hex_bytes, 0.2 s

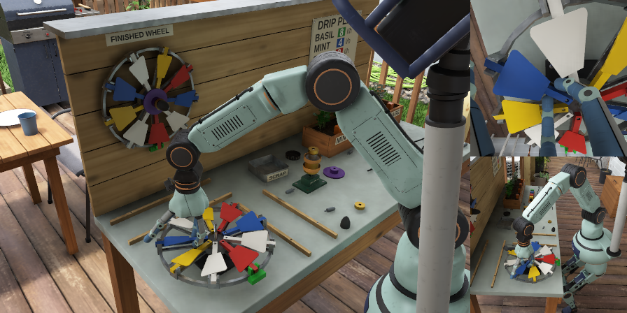R -109 683 798, 1 100 -2, 98 0 18, 81, tips 0 -108 131, 16 9 150, -17 8 148. Base. Camera 1607, 0 49 87, 100 0 0

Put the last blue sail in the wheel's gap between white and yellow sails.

8008008008008008006C180080080081A7FD7DF7FB80C7F6800800800
